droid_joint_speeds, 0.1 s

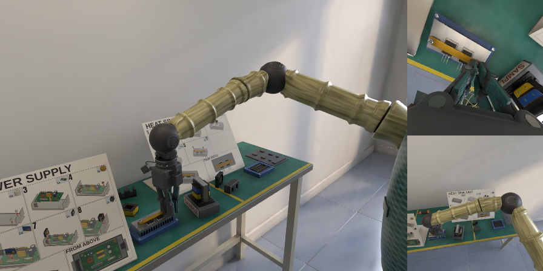R joints 109 12 67 86 -70 -74 -102, 777 111 67, 0 -1 -100, -20 -98 0, 8. Torso joints 520. Base. Camera 359 738 566, 40 -85 -33, -91 -42 -2

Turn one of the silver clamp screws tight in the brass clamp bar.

[0.12, -0.12, -0.21, -0.08, 0.21, 0.15, 1.88, 1.00, 0.003, 0.000, 0.000, 0.00]
